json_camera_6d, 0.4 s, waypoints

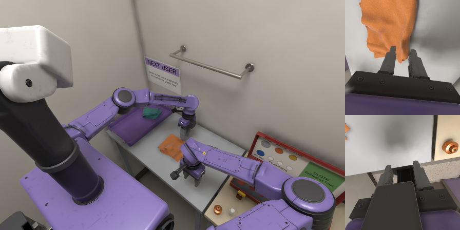R 85 278 777, 7 73 68, 74 42 -53, 47. L 68 115 1008, -11 84 52, 67 -33 67, 30. Base. Camera 1638, -7 -73 -68
{"right": {"position": [0.085, 0.278, 0.777], "rotation": [0.669, -0.536, 0.515, 0.740, 0.417, -0.527], "gripper": 0.047}, "left": {"position": [0.068, 0.115, 1.008], "rotation": [-0.737, -0.425, 0.526, 0.667, -0.326, 0.670], "gripper": 0.030}, "base": [0.000, 0.000, 0.000]}

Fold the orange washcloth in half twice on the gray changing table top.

{"right": {"position": [0.085, 0.278, 0.777], "rotation": [0.669, -0.536, 0.515, 0.740, 0.417, -0.528], "gripper": 0.047}, "left": {"position": [0.047, 0.111, 0.970], "rotation": [-0.718, -0.436, 0.543, 0.696, -0.439, 0.568], "gripper": 0.030}, "base": [0.000, 0.000, 0.000]}
